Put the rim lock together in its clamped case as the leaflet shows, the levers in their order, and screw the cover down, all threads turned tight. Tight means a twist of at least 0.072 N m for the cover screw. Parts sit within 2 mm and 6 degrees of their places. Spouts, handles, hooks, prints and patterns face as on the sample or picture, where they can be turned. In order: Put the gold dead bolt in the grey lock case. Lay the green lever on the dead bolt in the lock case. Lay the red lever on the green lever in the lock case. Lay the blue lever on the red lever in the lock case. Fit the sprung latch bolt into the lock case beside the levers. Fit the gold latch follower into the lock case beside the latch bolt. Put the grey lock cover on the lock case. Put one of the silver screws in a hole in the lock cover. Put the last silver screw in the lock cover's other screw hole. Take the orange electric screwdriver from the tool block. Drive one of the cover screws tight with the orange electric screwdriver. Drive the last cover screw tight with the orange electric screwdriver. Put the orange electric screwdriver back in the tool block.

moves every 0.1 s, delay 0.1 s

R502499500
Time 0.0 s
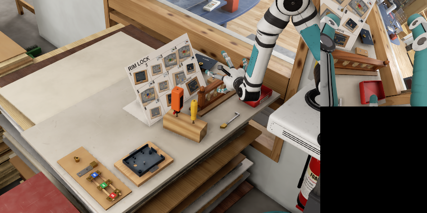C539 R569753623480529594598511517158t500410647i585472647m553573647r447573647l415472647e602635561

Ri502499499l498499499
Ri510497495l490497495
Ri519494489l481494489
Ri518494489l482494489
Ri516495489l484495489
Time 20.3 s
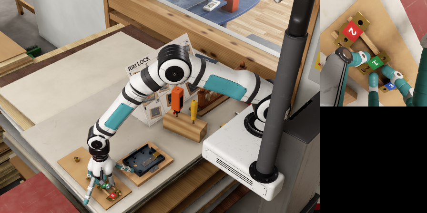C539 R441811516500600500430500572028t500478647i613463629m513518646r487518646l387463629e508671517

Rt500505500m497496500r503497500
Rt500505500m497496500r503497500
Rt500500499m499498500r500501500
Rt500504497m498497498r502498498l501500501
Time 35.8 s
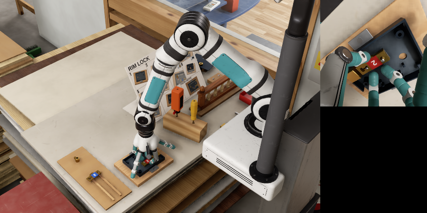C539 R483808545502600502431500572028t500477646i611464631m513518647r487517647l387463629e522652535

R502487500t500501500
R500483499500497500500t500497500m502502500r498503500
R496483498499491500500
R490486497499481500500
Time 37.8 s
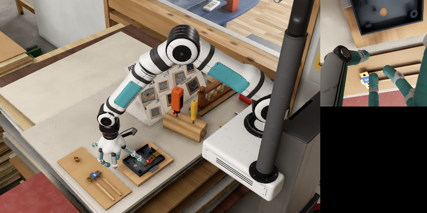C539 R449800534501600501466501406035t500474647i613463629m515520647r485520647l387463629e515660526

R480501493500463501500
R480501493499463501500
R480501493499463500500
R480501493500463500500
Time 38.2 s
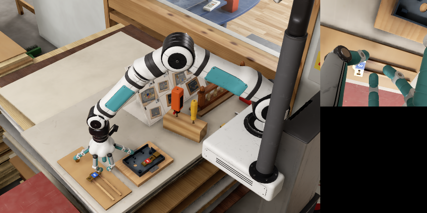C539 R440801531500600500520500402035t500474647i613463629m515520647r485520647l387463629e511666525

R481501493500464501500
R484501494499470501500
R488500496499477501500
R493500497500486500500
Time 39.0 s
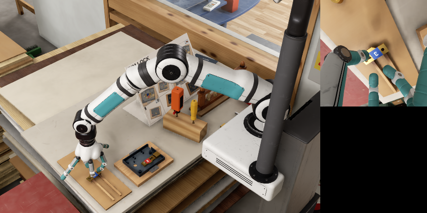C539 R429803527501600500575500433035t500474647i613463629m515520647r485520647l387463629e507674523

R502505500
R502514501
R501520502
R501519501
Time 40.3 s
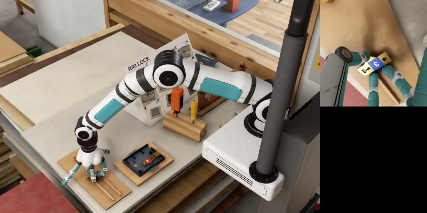C539 R429811527500600500574500433029t500478646i613463629m514519646r486518646l387463629e505680523

Rt500499500m497496500r501498500
Rt500501499m499499499r501499499
Rt500505497i497501503m498497497r503496497l502501502
Ri495502505l504501503
R502496500i495502505m498497498l504502504
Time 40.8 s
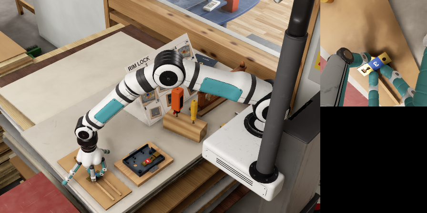C539 R429811527500600500574500433024t500480646i613463629m512516646r489516646l387463629e505680524

R502489500500501500500l504501504
R505483501500507500500t500504499i497501502m498497499l506502505
R511482503500516500500t500505498i497501502m498497499r502496499l504501503
R517484505500524500500i497501502m498496498r502496498l504501503
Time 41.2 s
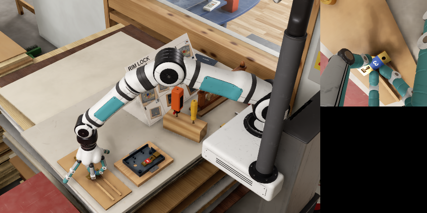C539 R430807528500600500569500428020t500482645i606465635m511515645r490515645l394466635e507675524

R521486506500531500500t500506497i494502505m497495498r503495498l505501503
R523488506500535500500t500507496i494502504m497495497r503494497l506502504
R523490507500536500500t500508496i494502504m497494497l506502504
R523491507500536500500l506502504
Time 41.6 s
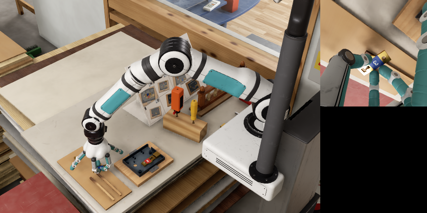C539 R437802530500600500536500407019t500482646i602467638m509515645r491515645l399467639e510668525

R523492507500536499500i495502503l506502504
R523492507500536499500t500508495i494502503r502494497l505502503
R523493507501537500500i494502503
R523494506501537500500t500507497i495501502m498497499r503493497
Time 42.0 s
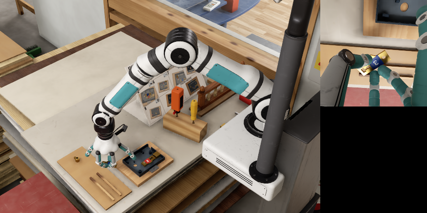C539 R446799533500600500484500401015t500484645i596469642m508511643r491515645l406469643e515661526

R524495506500536500500i496501502l502501501
R522495507500535500500t500491505i520493486m504506504r497505504l480494485
R515497505500522500500t500494505m502503504r499503504
R506498501500508500500t500498504i518494487m500502503r500501503
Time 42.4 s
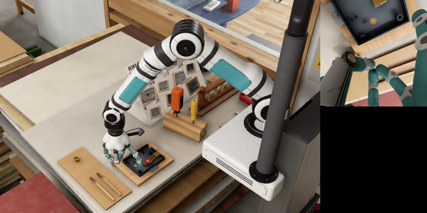C539 R455797536500600500436500423008t500489643i595469642m508510643r493509644l404469642e519655528

Rm498498501r502497501
Rt500505500m497497500r503496500l498499498
Rt500505500m497496500r503495500
Rt500505500m497496500r503495500
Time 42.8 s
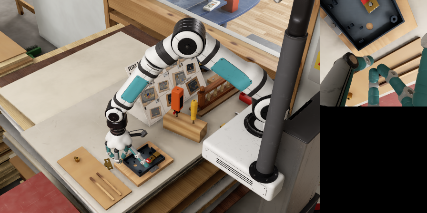C539 R457797536500600500431500428010t500487647i613463629m508511647r493510647l388464629e520654528

Rt500505500m497496500r505494502
R501499500500501500500t500498500m499500500r503497502
R497499501498505500500t500493500m502504499r496507500
R491500501497511501500t500490500m504507499r495509498
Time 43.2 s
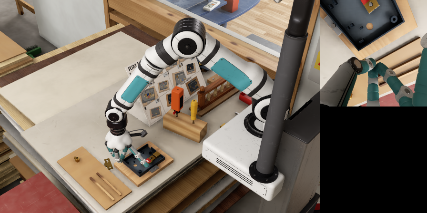C539 R457797536500600500430500428002t500492647i613463629m507508648r494506651l388464629e519654528

R484501502494519501500r495509498
R478502503492525501500m502504500r497505498
R474502504491529501500
R472503503490532501500
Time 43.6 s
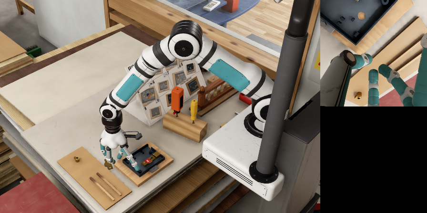C539 R450798537499600493414495448018t500483647i613463629m510514646r490514648l388464629e517658531

R472503503490533501500
R471503503490532501500
R471502503490532501500
R472502503490532501500
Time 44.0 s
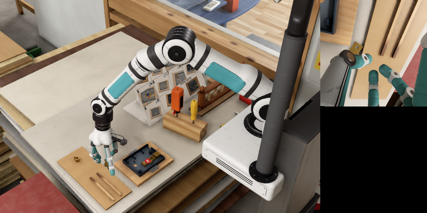C539 R437800537492598481401491494019t500482647i613463629m510514646r490514647l388464629e513666535

R472502503490532502500
R472503503490532502500
R473503503490531501500
R476503502490528500500
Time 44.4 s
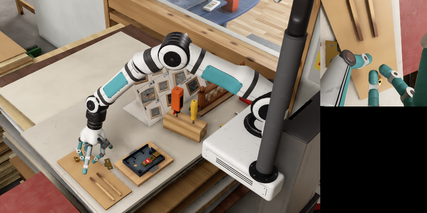C539 R424801538480594473410492542019t500482647i613463629m510515646r489514647l387464629e510673538

R482507502492521500500
R489511501495513500500
R496512500497506501500
R500510500
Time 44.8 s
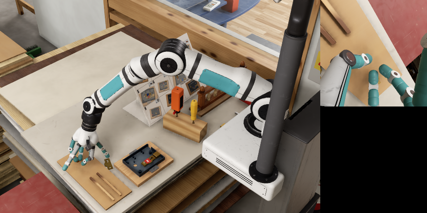C539 R415805539472591470428500569019t500482647i613463629m510515646r489514647l387464629e507680539

R502505500
Rl501500501
hold
hold
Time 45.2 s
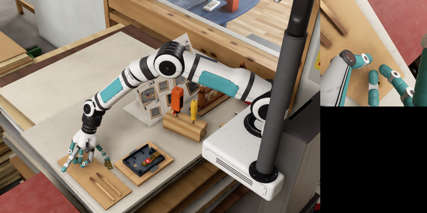C539 R414807539471591470429500570019t500482647i613463629m510515646r489514647l387463629e507682539

R500500496
R498500492
R499500489l501500501
R502500489
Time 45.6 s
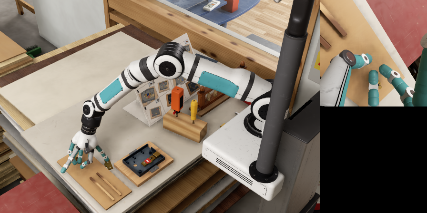C539 R414808538471591470428500570019t500482647i613463629m510515646r489514647l386463628e506682539

R506499490
R509499491
R511499490l503500503
R513499488
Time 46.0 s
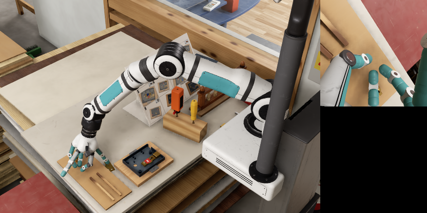C539 R415808534471591470428500570019t500482647i613463629m510515646r489514647l386463628e507680537

R516499484
R520500481l501500501
R521500479
R522500478
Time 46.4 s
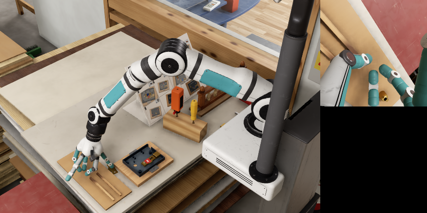C539 R421808527471591470428500570019t500482647i613463629m510515646r489514647l387464629e508675534

R521500478
R521499479
R521499479l502500502
R521498479l501500500
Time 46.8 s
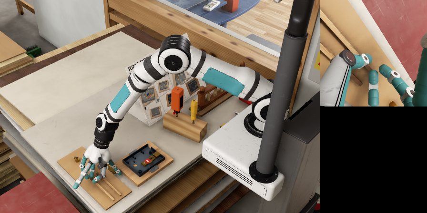C539 R430808518471591470428500570019t500482647i613463629m510515646r489514647l387463629e510669529

R522499479500500500500
R521499479l499500499
R521499479
R520498480
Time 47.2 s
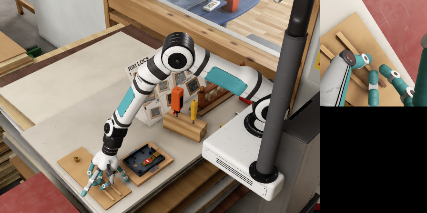C539 R439808510471591470429500570019t500482647i613463629m510515646r489514647l388464630e512665525

R518499483
R515499486
R512499489
R510499491
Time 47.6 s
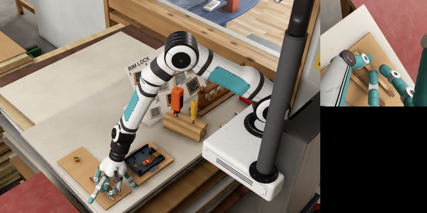C539 R446808502470591470429500570019t500482647i613463629m510515646r489514647l387463629e514661520

R509499492
R508499492
R505499495
hold
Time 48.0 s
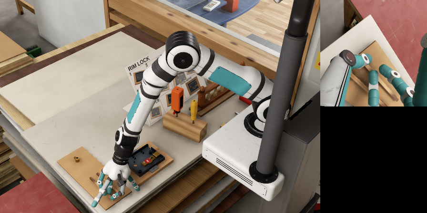C539 R449808499471591470429500570019t500482647i613463629m510515646r489514647l387463629e515660518

R502499500
hold
R501497501
R496491506
R490484513
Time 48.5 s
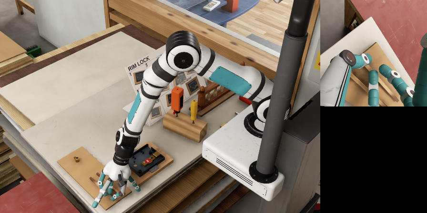C539 R449807499471591470429500570019t500482647i613463629m510515646r489514647l387463629e515660518

R479482525
R469484536
R463489542
R462494543
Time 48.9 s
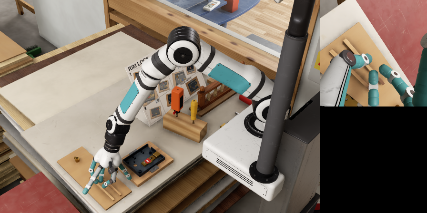C539 R438801510471591470428500570019t500482647i613463629m510515646r489514647l387463629e515659524

R463498544
R465503542
R472511534
R481518523
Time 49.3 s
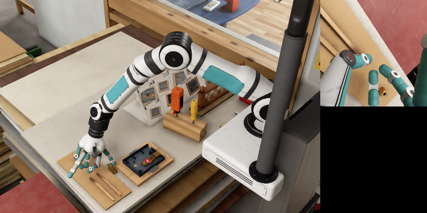C539 R421802530471591470428500570019t500482647i613463629m510515646r489514647l387463629e509672535

R491518511
R498513503
R500506497
R500502495
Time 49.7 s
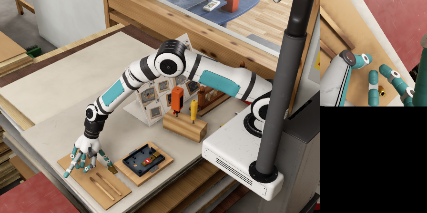C539 R418808533471591470429500570019t500482647i613463629m510515646r489514647l387463628e507678536

R503502493
R506501492l503500502
R509500490l504500503
R511500489l504499503
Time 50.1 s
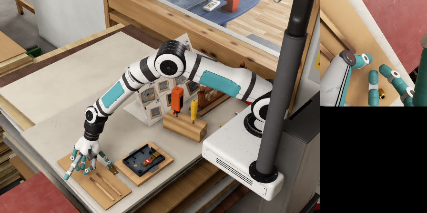C539 R419808530472591471428500570019t500482647i613463629m510515646r489514647l385464627e507678535

R512501489
R511501490l504499503
R508501493
Rl504499503
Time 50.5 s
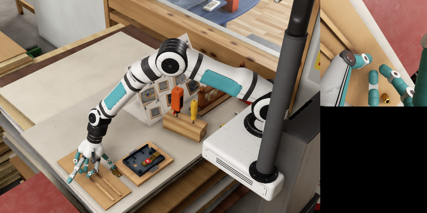C539 R422808526472591471428500569019t500482647i613463629m510515646r489514647l386464628e508675533

hold
Rl504500504
R502500499
hold
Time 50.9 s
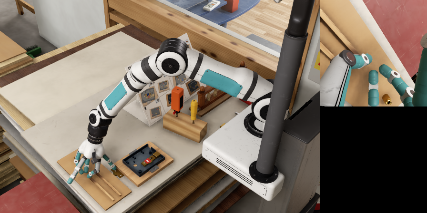C539 R423808526472592471428500570019t500482647i613463629m510515646r489514647l387462628e508675533

R505500496l503502503
R509500491l502502502
R515501484
R519501480l503501503
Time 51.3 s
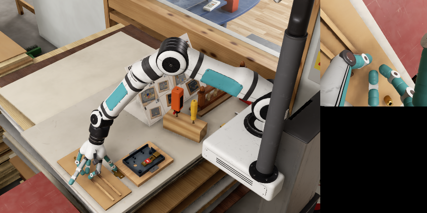C539 R425808524472591471428500570019t500482647i613463629m510515646r489514647l387464629e508674532

R522501477
R523501476
R524501476l503499503
R524501475l502499502
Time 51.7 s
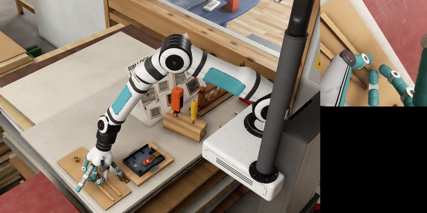C539 R433808515472591471428500569019t500482647i613463629m510515646r489514647l386464629e510669528

R524501476l502498502
R523501476
R522500478
R520501479
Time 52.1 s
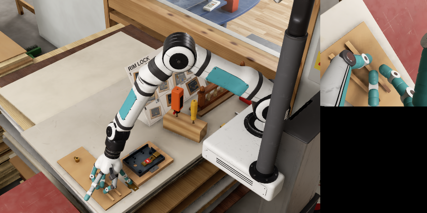C539 R442808506472592471428500569019t500482647i613463629m510515646r489514647l387464629e512664523

R517501483l503499502
R513500487
R510500490l503499502
R509501490
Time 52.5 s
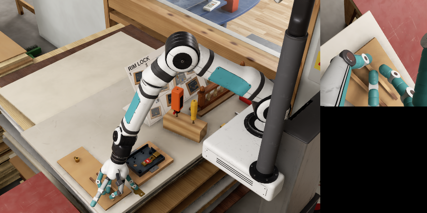C539 R448808500472592471428500569019t500482647i613463629m510515646r489514647l388464630e514661519

R507501492
Rl501498500
hold
Rl500499499
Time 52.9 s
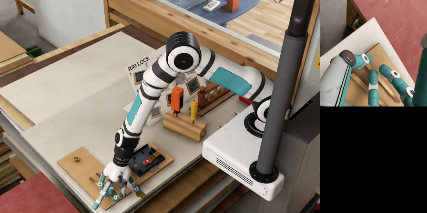C539 R450808498473592471428500569019t500482647i613463629m510515646r489514647l389463631e515660517

hold
hold
R502500498
R503500496l499501499
R504500495l499501498
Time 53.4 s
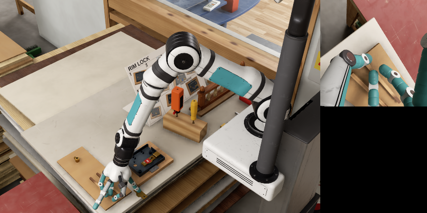C539 R450808498473592471428500570019t500482647i613463629m510515646r489514647l389462631e515660517

R504500495l499500498
R503500496l498500497
R502500497l497499496
R501499498l496498495
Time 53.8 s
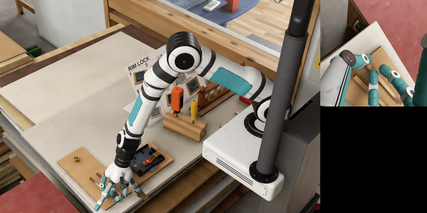C539 R452808496472592471428500570019t500482647i613463629m510515646r489514647l389464631e515660516

R501497498l496498494
R501495499l495498493
R501492499l494497492
R501491500l494497492
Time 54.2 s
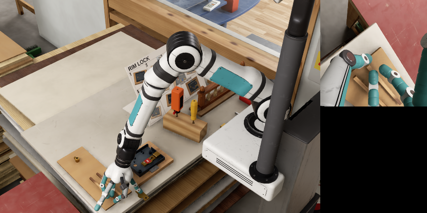C539 R452807496472591471428500570019t500482647i613463629m510515646r489514647l387464629e516659516

R501491500l498499497
R501494500l499500500
hold
R502499500l500501500
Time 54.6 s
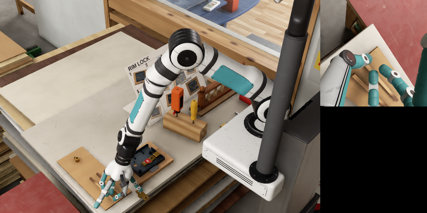C539 R452805496471591470429500570019t500482647i613463629m510515646r489514647l386463628e517657516

Rl501501501
R503497500
R508490499502501500500l501500501
R515484497504502500500
